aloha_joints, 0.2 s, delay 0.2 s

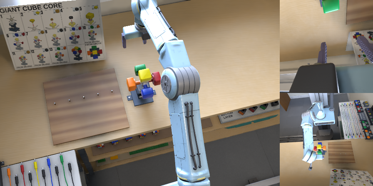R joints 9 60 18 45 -47 100 154, 729 -36 251, -11 -1 -99, 2 100 -1, 72. Torso joints 553. Base. Camera 82 234 1336, 36 -16 -92, -28 -96 6
[0.159, 1.043, 0.318, 0.785, -0.823, 1.752, 2.687, 1.00, 0.553, 0.000, 0.000, 0.000]

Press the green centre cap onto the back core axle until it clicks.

[0.159, 1.041, 0.320, 0.782, -0.819, 1.740, 2.692, 1.00, 0.553, 0.000, 0.000, 0.000]
